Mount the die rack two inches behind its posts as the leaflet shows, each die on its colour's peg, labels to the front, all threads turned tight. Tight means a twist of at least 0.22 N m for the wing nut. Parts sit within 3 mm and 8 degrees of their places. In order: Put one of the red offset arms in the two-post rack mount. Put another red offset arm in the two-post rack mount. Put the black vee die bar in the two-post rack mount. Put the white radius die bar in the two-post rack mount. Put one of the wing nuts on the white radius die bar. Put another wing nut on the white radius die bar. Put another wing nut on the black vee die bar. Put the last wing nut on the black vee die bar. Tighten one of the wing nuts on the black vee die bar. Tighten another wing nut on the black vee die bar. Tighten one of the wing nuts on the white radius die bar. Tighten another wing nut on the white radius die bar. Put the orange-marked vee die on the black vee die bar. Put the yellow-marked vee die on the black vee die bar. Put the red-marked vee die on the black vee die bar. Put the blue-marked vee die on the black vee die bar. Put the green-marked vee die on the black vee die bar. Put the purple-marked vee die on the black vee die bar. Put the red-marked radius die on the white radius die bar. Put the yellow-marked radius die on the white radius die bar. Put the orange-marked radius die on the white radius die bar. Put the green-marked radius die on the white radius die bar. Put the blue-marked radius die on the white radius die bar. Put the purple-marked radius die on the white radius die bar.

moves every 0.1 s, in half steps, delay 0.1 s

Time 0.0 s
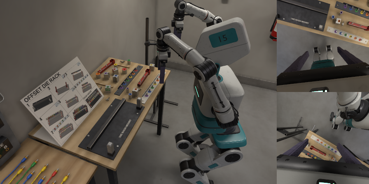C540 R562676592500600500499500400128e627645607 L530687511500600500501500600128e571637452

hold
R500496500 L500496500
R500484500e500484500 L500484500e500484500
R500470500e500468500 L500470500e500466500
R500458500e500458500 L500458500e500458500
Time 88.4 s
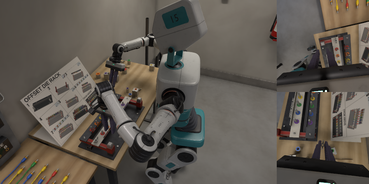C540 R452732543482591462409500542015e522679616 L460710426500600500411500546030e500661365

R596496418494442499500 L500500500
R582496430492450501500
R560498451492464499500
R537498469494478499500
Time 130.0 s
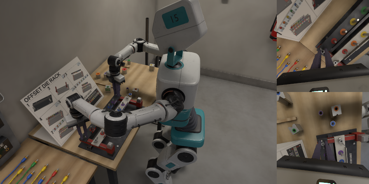C540 R459738529500600501573500432015e498677593 L420738439500600500589500545014e474656388

R500500500500550500500 L500500500500552500500
R500500500500580500500 L500500500500580500500
R500500500500604500500e502494502 L500500500500604500500e500500500
R500500500500614500500 L502500500500612500500
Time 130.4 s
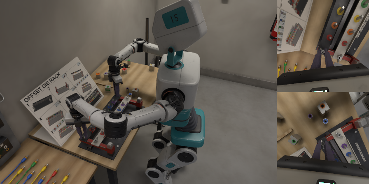C540 R459738529501600501524501403015e498677593 L420738439500600500599500488014e474657388

R500500500500614500500 L502500500500614500500
R500500500500614500500 L502500500500616500500
R500500500500616502500 L502500500500616500500
R500500500500616500500 L502500500500614500500
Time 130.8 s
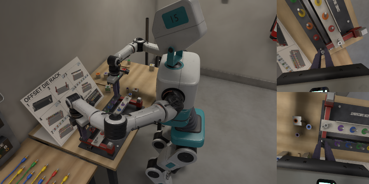C540 R459738529501600500449501414015e498676593 L420738439500600500563500422014e474659388

R500500500500614500500 L504500499500614500500e500504498
R500500500500614500500 L504500499500616500500
R500500500500616500500 L504502499500616500500
R500500500500616500500 L502502498498614500500
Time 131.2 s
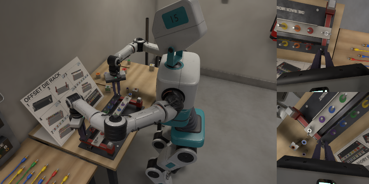C540 R459738529501600500400501496015e498677593 L420738439499600500469500405014e474661387

R500500500500616500500e502492502 L502502498498614500500e498502502
R500500500500616500500 L503502496498616498500
R500500500500614500500 L503502496498616500500
R500500500500614500500 L503502496498614500500
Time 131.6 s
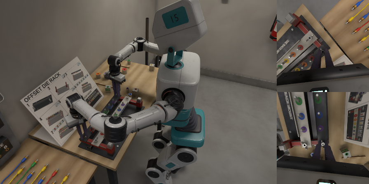C540 R459738529500600499433501575015e498676593 L420738439499600500407500464014e474662387

R500500500500616500500 L503502496498614500500e500504498
R500500500500616500500 L501502496498616500500
R498500500500614500500 L501502496498616500500
R498500500500614500500 L501502496498614500500
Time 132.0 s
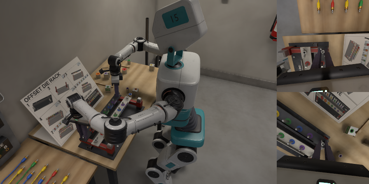C540 R459738529500600500516500599015e498676593 L421738439500600501413499550014e474664386

R500500500500616500500 L501502496498614500500e500500500
R500500500500616500500 L501502496500616500500
R500500500500614500500 L501502496498616500500
R500500500500614500500 L498502498498614500500
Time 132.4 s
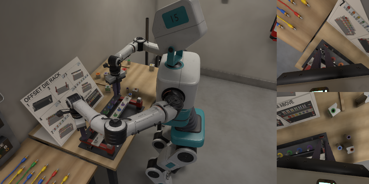C540 R459738529499600500586500550015e498675593 L421738439500600500484500599014e474665386

R500500500500612500500 L498502498500610500500
R500500500500592500500 L498502498500590500500e502498498
R500500500500564500500e502492502 L498500498500564500500
R500500500500534500500 L500500500500534500500
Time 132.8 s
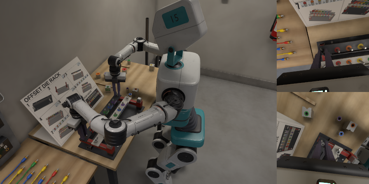C540 R459738529500600501599500484015e498675593 L421738439500600500550500587014e474665386

hold
R500500500500502500500 L500500500500502500500
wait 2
R500500500500500500533 L500500500500500500533
hold
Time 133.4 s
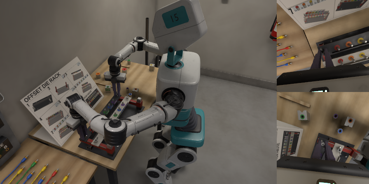C540 R459738529500600501598500479015e498675593 L421738439500600500554500584014e474665386

hold
hold
hold
hold
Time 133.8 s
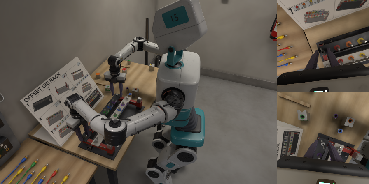C540 R459738529500600501598500479048e498675593 L421738439500600500554500584047e474665386

R500500500500496500500 L500500500500496500500
R500500500500476500500 L500500500500476500500
R500500500500450500500 L500500500500450500500
R500500500500418500500 L500500500500420500500
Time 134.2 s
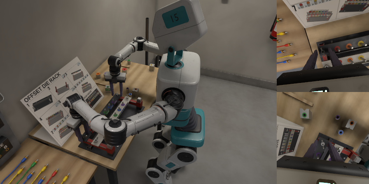C540 R459738529500600501600500498048e498675593 L421738439500600500536500593047e474665386

R500500500500396500500 L500500500500396500500
R500500500500388500500 L500500500500386500500
R500500500500386500500 L500502500500386500500e499490504
R500500500500384500500 L500502500500386500500
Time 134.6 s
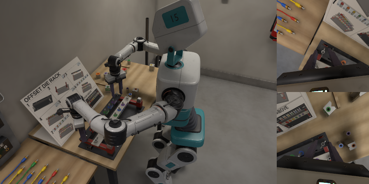C540 R459738529500600500568500573048e498675593 L421738439500600500455500589047e474664386

R500500500500384500500 L500498500500384500500
R500500500500386500500 L500498500500384500500
R500500500500386500500 L500500500500386500500
R498500500500386500500 L500500500500386500500e500492502
